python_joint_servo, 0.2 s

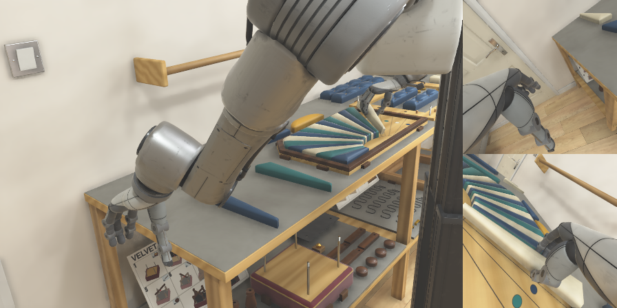R joints -39 44 46 51 122 -79 -109, 39 -752 872, 34 3 -94, 91 26 33, 32, tips 15 27 134, 25 75 135, 6 75 135, -11 75 131. L joints 30 88 -79 118 9 -18 69, 480 398 974, 0 0 -100, -91 42 0, 104, tips 9 10 133, 25 -112 135, 6 -113 135, -11 -113 131. Torso joints 911. Base. Camera 150 985 1403, 25 -89 -38, -97 -24 -7
right.servo_j([-0.677, 0.770, 0.805, 0.893, 2.123, -1.371, -1.907])
right.gripper.move(0.032)
right.move_thumb(0.015, 0.027, 0.134)
right.move_index(0.025, 0.075, 0.135)
right.move_middle(0.006, 0.075, 0.135)
right.move_ring(-0.011, 0.075, 0.131)
left.servo_j([0.522, 1.536, -1.385, 2.053, 0.160, -0.316, 1.212])
left.gripper.move(0.104)
left.move_thumb(0.009, 0.010, 0.133)
left.move_index(0.025, -0.112, 0.135)
left.move_middle(0.006, -0.113, 0.135)
left.move_ring(-0.011, -0.113, 0.131)
torso.move(0.911)
base.move(0.000, 0.000, 0.000)

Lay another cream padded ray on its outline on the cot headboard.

right.servo_j([-0.647, 0.776, 0.804, 0.840, 2.108, -1.385, -1.935])
right.gripper.move(0.018)
right.move_thumb(0.015, 0.031, 0.132)
right.move_index(0.024, 0.073, 0.135)
